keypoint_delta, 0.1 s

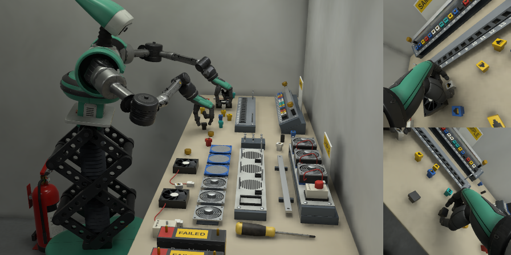R 52 617 1964, 0 100 1, 98 -1 21, 19, tips 15 23 124, 15 71 125, 6 43 75, -10 41 66, -21 39 60. L 157 614 2264, 0 100 1, -100 0 7, 17, tips 15 -25 124, 15 -69 126, 6 -43 75, -10 -40 66, -21 -39 60. Base. Camera 1509, 0 31 95, 100 1 0

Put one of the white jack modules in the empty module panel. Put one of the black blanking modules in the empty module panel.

R500500500504499500496499498t500503500i500498500m500500500r500500500l500500499 L500500500504500500495500501t500497500i500503500m500500500r500500500l500500500 B500500500
